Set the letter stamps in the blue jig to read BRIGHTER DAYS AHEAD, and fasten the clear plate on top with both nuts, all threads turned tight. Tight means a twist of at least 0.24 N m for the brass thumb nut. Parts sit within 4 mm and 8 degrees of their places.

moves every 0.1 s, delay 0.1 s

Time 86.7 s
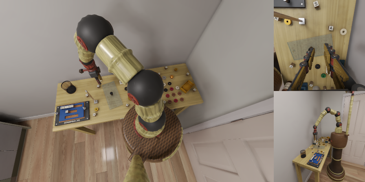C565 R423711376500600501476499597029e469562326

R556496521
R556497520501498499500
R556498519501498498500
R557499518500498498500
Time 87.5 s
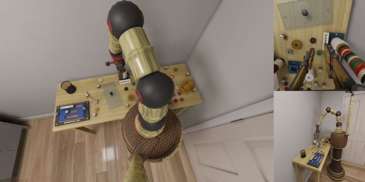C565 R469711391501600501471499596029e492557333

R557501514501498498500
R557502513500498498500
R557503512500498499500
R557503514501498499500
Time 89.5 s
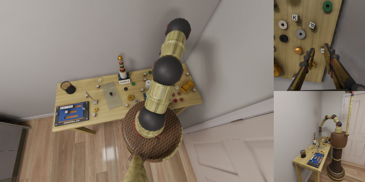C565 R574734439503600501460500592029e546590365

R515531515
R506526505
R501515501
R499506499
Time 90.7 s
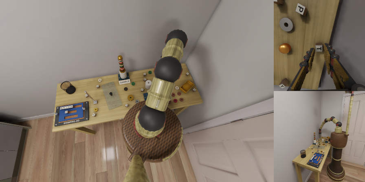C565 R579753445504600502460500592029e551610372

R500507498
hold
hold
hold
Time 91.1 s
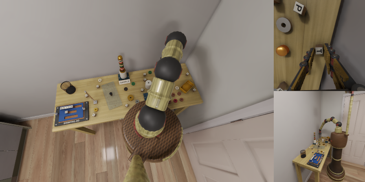C565 R579755445504600502460500592029e551612372

R500498498500500500485
hold
hold
hold
hold
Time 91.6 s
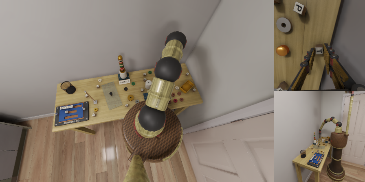C565 R579755445504600502460500592022e551612373

hold
hold
hold
hold
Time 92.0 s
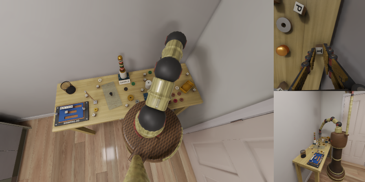C565 R579755445504600502460500592022e551612373

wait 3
R500497498
hold
Re499508497
hold
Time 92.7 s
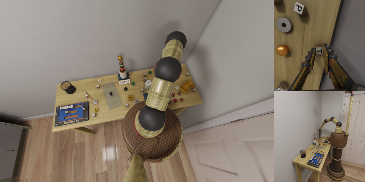C565 R579755445504600502460500592021e551612372

R500498498
R499497497
R500491498
R499482497
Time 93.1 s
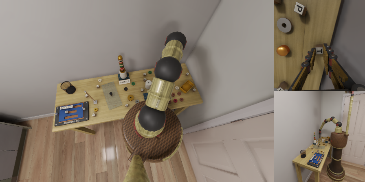C565 R579754445504600502460500592021e551611372

R492471489
R482464479
R472463470
R466468464
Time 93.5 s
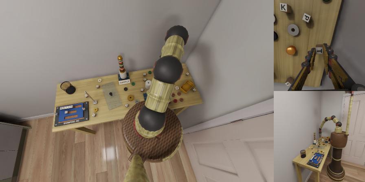C565 R572741438504600503460499592021e546596366

R462472463
R460474464
R458475466499501501500
R456477467
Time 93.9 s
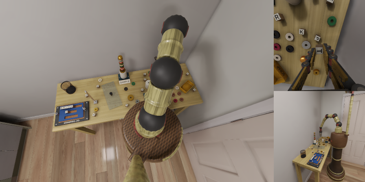C565 R557731424505600503461499592021e537580358

R454477469499502501500
R453478470
R451480472499502501500
R450482473
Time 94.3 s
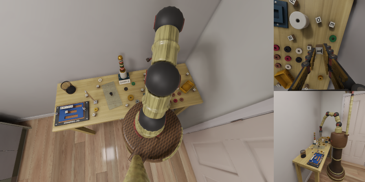C565 R537723412504600503463499593021e527568350

R449483476499502500500
R447485477
R446487478500502501500
R445488480500502501500
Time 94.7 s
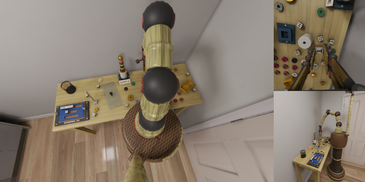C565 R519717404505600502465500594021e518563344

R445489482
R444490484499501501500
R443491484499502501500
R443491486500502501500
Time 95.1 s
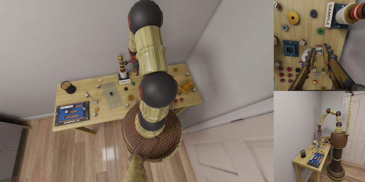C565 R496714398505600502467500594021e507559339

R443491486500502501500
R443491485
R443492485500502501500
R443492485
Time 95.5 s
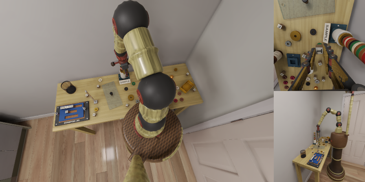C565 R471710391505600502470499595021e493557333

R443493485500502501500
R442494484
R443496482500502501500
R443497481
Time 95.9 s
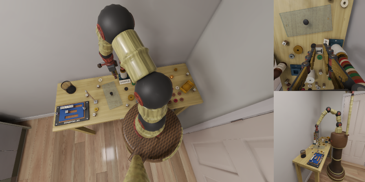C565 R447708385505600502472499596021e482558329

R444499480500502501500
R444500479
R445501478499502501500
R445502477499502501500
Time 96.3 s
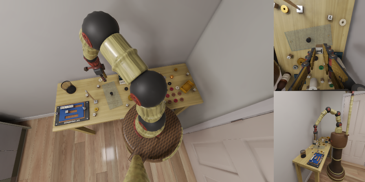C565 R425709377505600502474499597021e471561326

R446505476500502501500
R448507474
R449509473500502501500
R449510472
